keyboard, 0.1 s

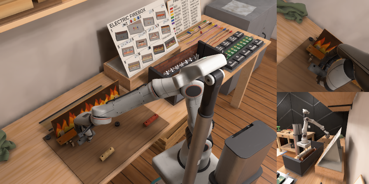R -274 1120 856, -1 100 -1, -72 0 69, 22, tips 22 46 176, 34 89 177, 9 89 178, -14 58 84, -30 58 76. Base. Camera 1199, 0 68 73, 100 0 0

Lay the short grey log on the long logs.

> d15 r12 w13 q1 x15 ring 0 0 -1 little 0 0 -1
